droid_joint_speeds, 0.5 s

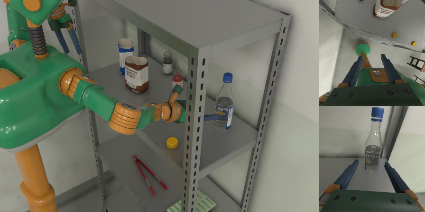R joints 54 102 -86 126 -17 -43 -67, 420 -408 1142, 90 -30 -32, -31 -95 0, 80. L joints 150 46 -90 124 -37 88 98, 216 81 1284, 13 -21 -97, 23 -95 24, 56. Torso joints 945. Camera -415 -979 1908, 58 56 -60, 69 -72 -1

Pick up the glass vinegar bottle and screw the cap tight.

[-0.01, 0.02, -0.05, -0.03, -0.12, 0.06, 0.10, 0.00, 0.00, 0.00, 0.00, 0.00, 0.00, 0.00, 0.00, 0.30, 0.000]
